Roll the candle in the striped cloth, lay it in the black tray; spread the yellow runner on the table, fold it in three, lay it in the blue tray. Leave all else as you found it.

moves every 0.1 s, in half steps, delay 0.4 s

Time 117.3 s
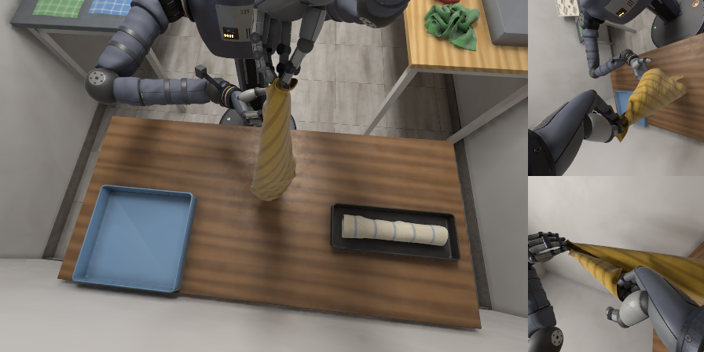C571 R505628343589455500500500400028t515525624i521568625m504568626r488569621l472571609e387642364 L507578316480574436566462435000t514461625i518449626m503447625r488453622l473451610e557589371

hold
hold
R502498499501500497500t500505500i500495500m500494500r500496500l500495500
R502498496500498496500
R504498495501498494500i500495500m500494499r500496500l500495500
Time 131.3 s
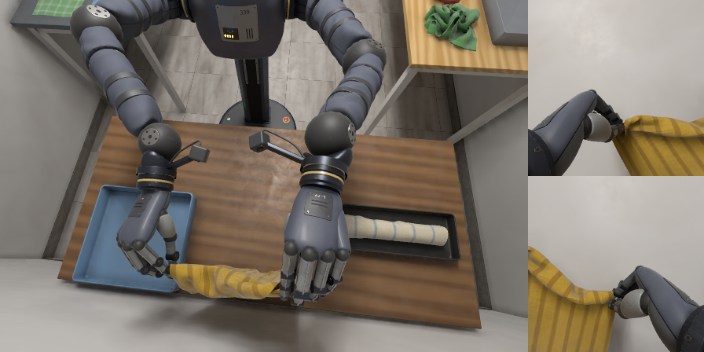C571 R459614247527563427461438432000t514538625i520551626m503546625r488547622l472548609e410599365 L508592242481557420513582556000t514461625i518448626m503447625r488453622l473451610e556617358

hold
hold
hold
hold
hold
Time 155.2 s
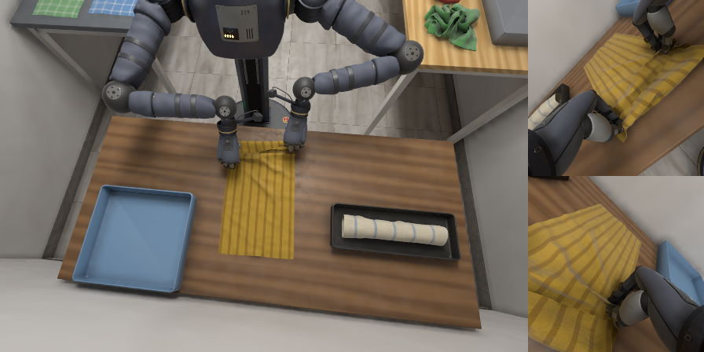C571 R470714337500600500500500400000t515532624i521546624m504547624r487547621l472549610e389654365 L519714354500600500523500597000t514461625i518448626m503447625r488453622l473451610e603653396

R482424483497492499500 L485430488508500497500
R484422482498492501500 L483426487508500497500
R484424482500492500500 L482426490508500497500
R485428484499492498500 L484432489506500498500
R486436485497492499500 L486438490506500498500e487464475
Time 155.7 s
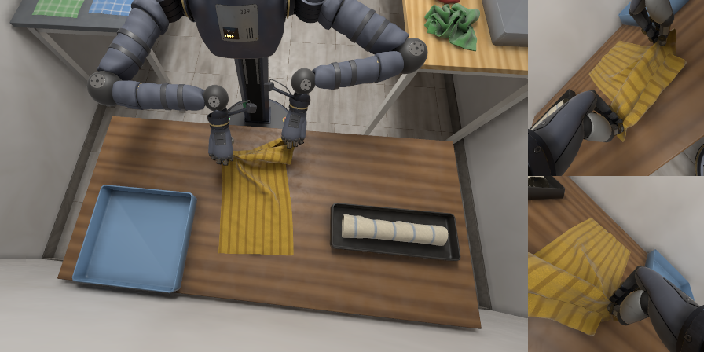C571 R466696333500600498504498400000t514533624i517548624m505545624r487547621l472549609e384643366 L516699352501600504523496597000t514461625i518448626m503447625r488453622l473451610e601646390

R491452489 L488454493504500500500
R493468493500496500500 L492470495503500501500
L496486498
R499496498 L500496500
R500500500
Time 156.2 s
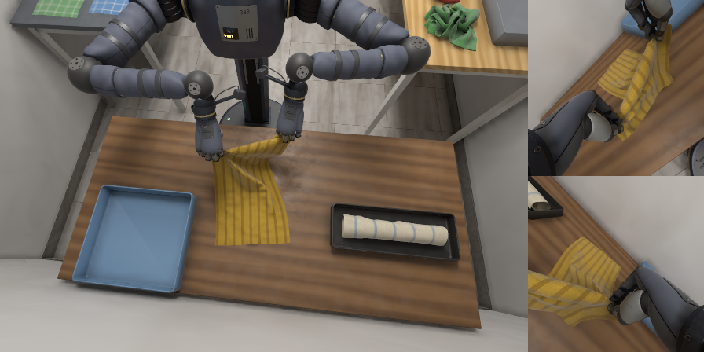C571 R462678329500600497511497401000t514533624i517548624m505545624r487547621l472549610e379634368 L512682349502600509523490597000t514461625i518448626m503447625r488453622l473451610e597638383

hold
hold
hold
L500502500
hold
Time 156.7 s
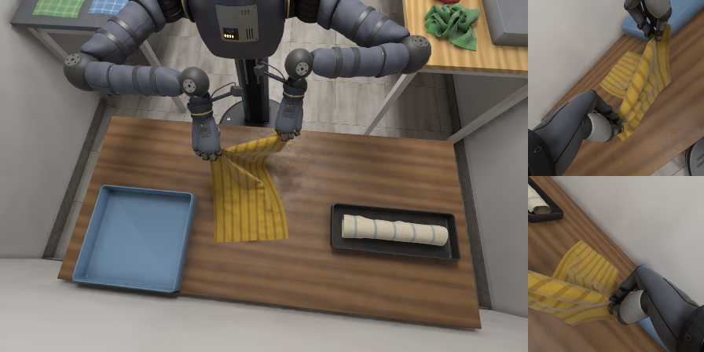C571 R462676329501600497512497401000t514533624i517548624m505545624r487547621l472549609e378633368 L512680349502599510523490597000t514461625i518448626m503447625r488453622l473451610e596637382

hold
hold
L500500500
hold
hold
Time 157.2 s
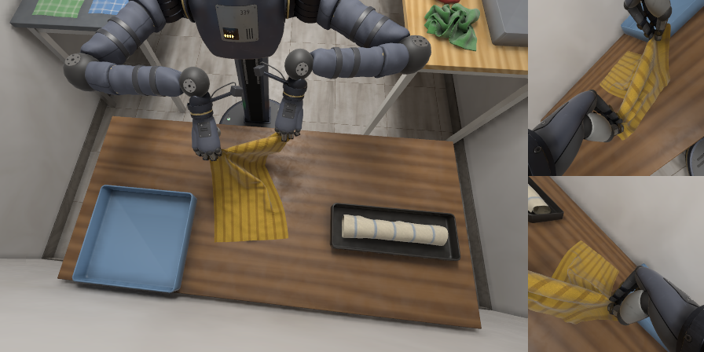C571 R462676329501600497512497401000t514533624i517548624m505545624r487547621l472549609e378633368 L512680349502599510523490597000t514461625i518448626m503447625r488453622l473451610e596637382

hold
L500500500
hold
hold
hold
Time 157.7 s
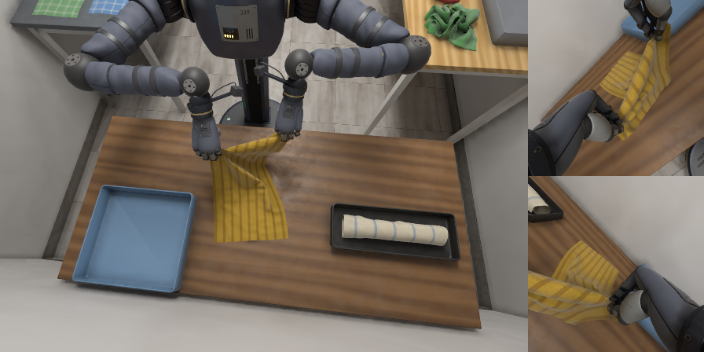C571 R462676329501600497512497401000t514533624i517548624m505545624r487547621l472549609e378633368 L512680349502599510523490597000t514461625i518448626m503447625r488453622l473451610e596637382

hold
hold
hold
hold
hold
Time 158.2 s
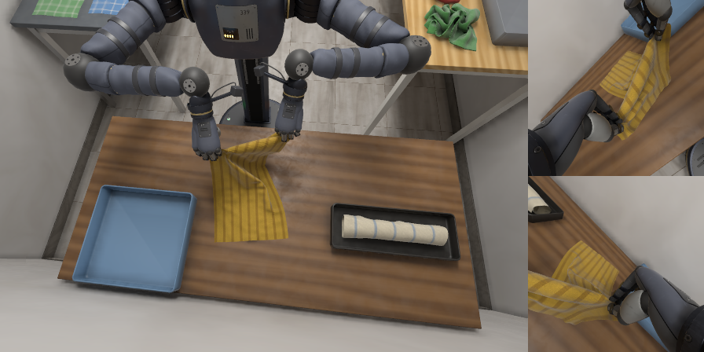C571 R462676329501600497512497401000t514533624i517548624m505545624r487547621l472549609e378633368 L512680349502599510523490597000t514461625i518448626m503447625r488453622l473451610e596637382

R501506494498500501500 L501506494
R504514488497498499500 L504512488497500499500
R510526475497496499500 L511522476496500500500
R515534464497494499500 L516530466494500502500
R519538452497492499500 L520534457494500502500
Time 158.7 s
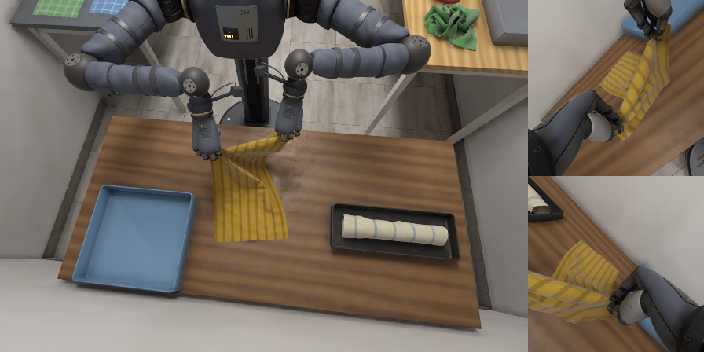C571 R462677328500600497512497401000t514533624i517548624m505545624r487547621l472549609e379633368 L512681349502600510523490597000t514461625i518448626m503447625r488453622l473451610e596637383

R523536443494492499500 L523534447494500502500
R522538438494494499500 L523536443494500502500
R522540438494494499500 L523536443492500503500
R522546441496492498500 L522542446492500503500
R519552445496492498500 L520548449491500501500e499514503
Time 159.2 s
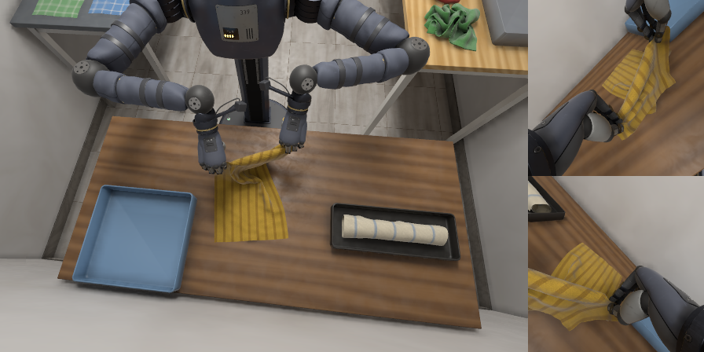C571 R466685317501600494518494402000t514533624i517548624m505545624r487547621l472549609e383638366 L516688338501600505523495597000t514461625i518448626m503447625r488453622l473451610e599641385

R517556452497494499500 L515550457491500501500
R514554458497496499500 L513550465494500502500
R511552469497496499500 L511546476
R508546479 L506538484
R505534490 L502528492498500501500
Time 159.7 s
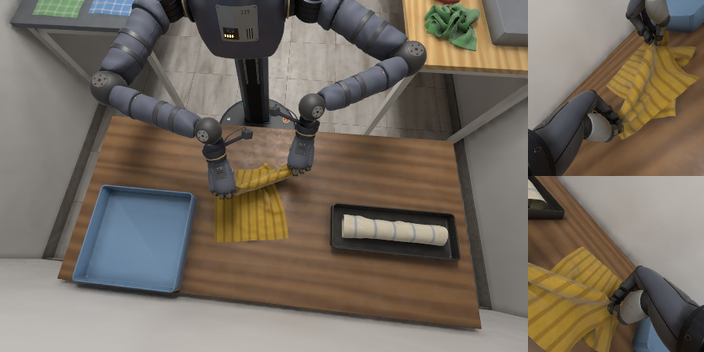C571 R472698302502600491524491403000t514533624i517548624m505545624r487547621l472549609e391645363 L521700324500600498523502597000t514461625i518448626m503447625r488453622l473451610e599646387

R501522494i502488495m500496498 L501518497
R501510497t502512496i502494498m499504500r500506501l499506501
Rt501498499i503510501m499517501r499514501l498515501
Rt501489501i502522501m500526501r499523501l500521500 L500500500
Rt501485501i502526500m500522501r500516500l501517499
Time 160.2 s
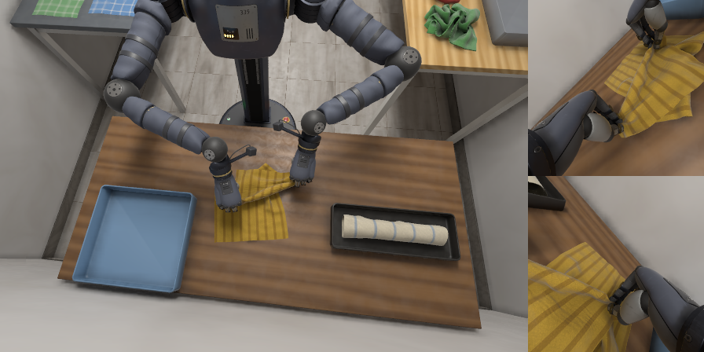C571 R474709296503599490526490404000t514533624i517548624m505545624r487547621l472549609e395651362 L523710320499600497523503597000t514461625i518448626m503447625r488453622l473451610e598650387

Rt500489501i501517500m500513500r501508499
Rr501506499l501507499
hold
hold
hold
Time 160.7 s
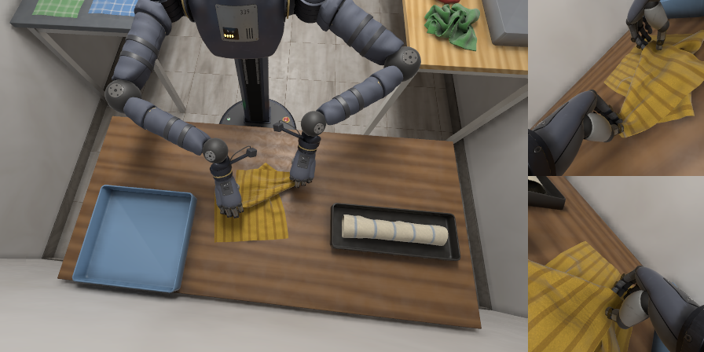C571 R474710296503599490525490404036t515521624i521572625m504572625r487569622l472572610e395651362 L523710320499600497523503597000t514461625i518448626m503447625r488453622l473451610e598650387

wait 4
R500496500
R500494500
R498488501
R498482504
R495470510
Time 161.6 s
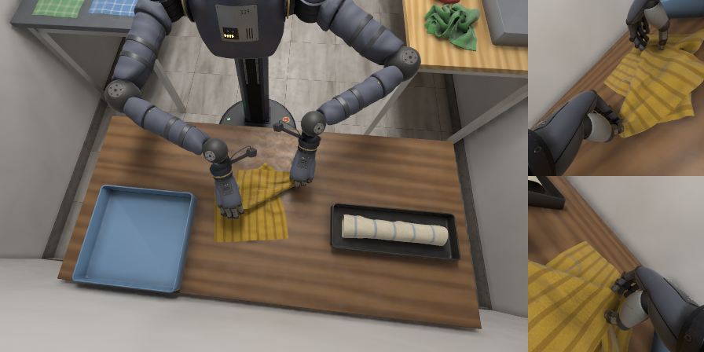C571 R474709296503599490525490404038t515520624i521573625m504573625r487574621l472576609e395651362 L523710320499600497523503597000t514461625i518448626m503447625r488453622l473451610e598650387

R491460520
R490458533503494501500
R490462544504486502500
R492478558507478503500
R494494568509474504500
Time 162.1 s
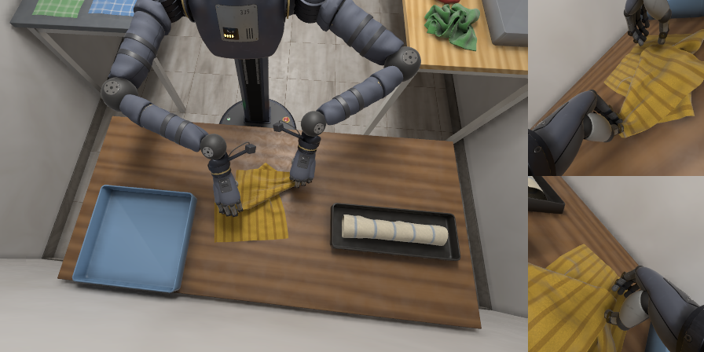C571 R473703298503599490525490404038t515520624i521573625m504573625r487574621l472576609e393647363 L523710320499600497523503597000t514461625i518448626m503447625r488453622l473451610e598650387

R500512571509472504500
R505520568508476502500
R510530560506484501500
R514536548504492502500
R513532535
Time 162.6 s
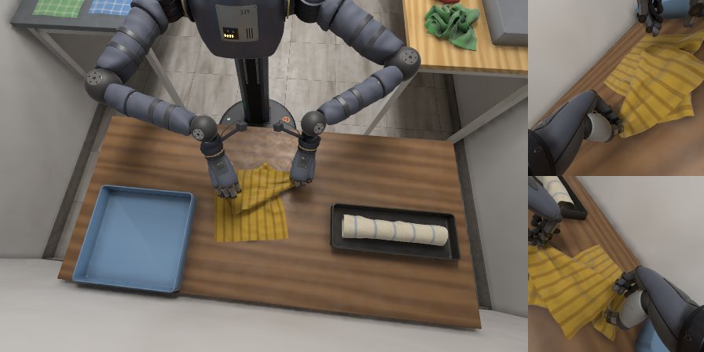C571 R471699314501600496544496410038t515520624i521573625m504574625r487574621l472576609e384644366 L523710320499600497523503597000t514461625i518448626m503447625r488453622l473451610e598650387

R510522522
hold
R502502503
hold
hold
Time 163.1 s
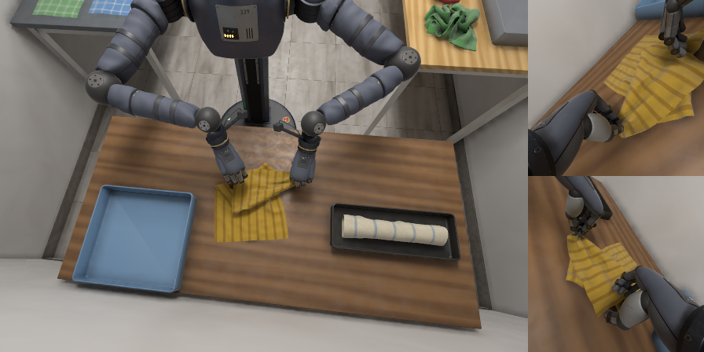C571 R474707326500600499551499414038t515520624i521573625m504574625r487574621l472576609e383648367 L523710320499600497523503597000t514461625i518448626m503447625r488453622l473451610e598650387

R501504494493500497500
R502510489487500491500
R504518483481502489500
R504522481477504486500
R505528485481502489500
R504532491488500493500
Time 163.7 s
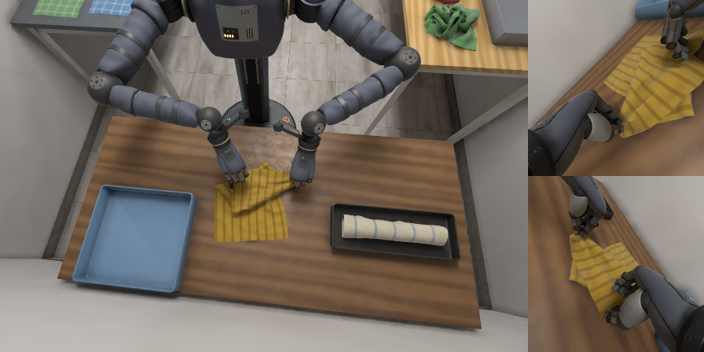C571 R475707326502600496551496414038t515520624i521573625m504574625r487574621l472576609e382650368 L523710320499600497523503597000t514461625i518448626m503447625r488453622l473451610e598650387

R501530497493500497500 L499500503
R499522503 L498500504
R493510512 L493500512
R486508523 L487500520502500499500
R482508531 L482500528
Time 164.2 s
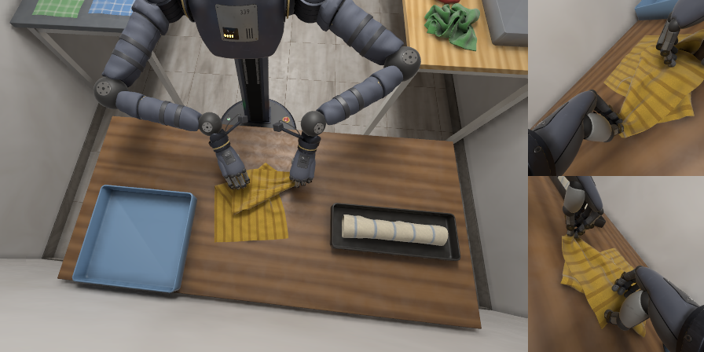C571 R476714321511598481549478415038t515520624i521573625m504574625r487574621l472576609e381659371 L523710320499600497523503597000t514461625i518448626m503447625r488453622l473451610e598650387

R478506536t500496501 L479500535502500499500
R477506538t500494502 L479500537503500498500
R479506537t500493502 L479500535504500500500
R481506529t500492502 L483500525
R485508521t500491501 L489500516
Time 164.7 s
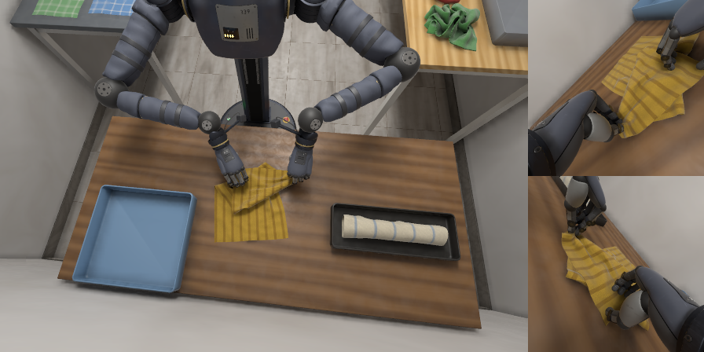C571 R474716326511597480548477416033t515525623i521573625m504574625r487574621l472576609e377660374 L520710325499600497523503597000t514461625i518448626m503447625r488453622l473451610e598651387

R491508513t500490501 L494500509e497494495
Rt500490501 L498500504
Rt500489501
Rt500489501
Rt500488501
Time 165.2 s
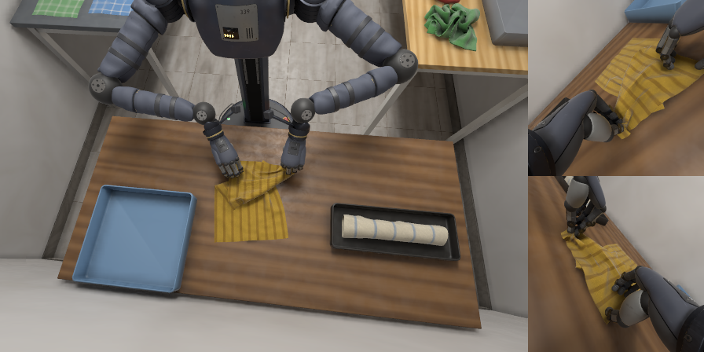C571 R469715333511597480548477416034t515525624i521573625m504574625r487574621l472576609e373661377 L516710332500600499523501597000t514461625i518448626m503447625r488453622l473451610e597652386

R496510505504500502500t500488501 L496500505
R494510509510500505500 L492500510
R490512511515500509500t500488501 L488500515
R490512511518500510500 L487500517
R491512508518500510500 L490500514
R493512507516500511500t499491500 L493500507
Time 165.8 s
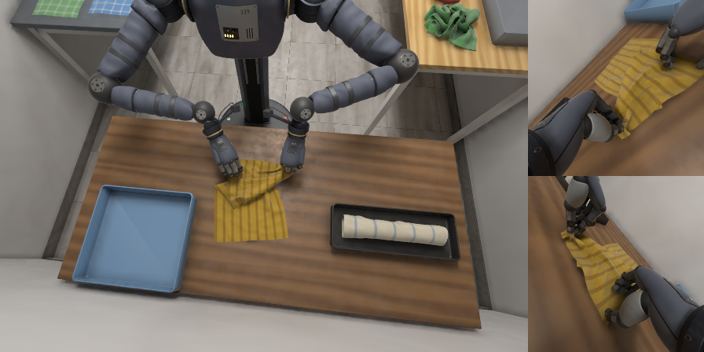C571 R469715334510598482549479415036t515522624i521573625m504574625r487574621l472576609e373660377 L515710333500600500523501597000t514461625i518448626m503447625r488453622l473451610e597652386

R493512504513500509500 L495500503502500499500
R495510503508500505500t499501500i500496500m500496500r500496500l500495500
R498508501504500502500t500505500i500495500l500494500
R499508498t500506500i500495500m500495500r500495500
R501508494t500507500i500495500m500495500r500496500l500495500
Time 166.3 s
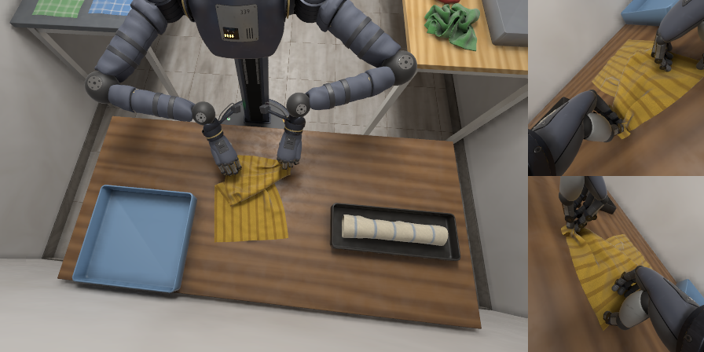C571 R467716336502600496550496413043t515515625i521573625m504574625r487574621l472576609e375655373 L513710336500600500523500597000t514461625i518448626m503447625r488453622l473451610e596653385

R503508493i500495500m500495500r500496500l500495500
R503508493t501507500i500495500m500495500r500496500l500495500
R502508492500500500500t501508499i500495500m500495500r500496500l500495500
Rt501508499i500495500m500495500r500496500l500495500
R503508493t501508500i500495500m500495500r500496500l500495500
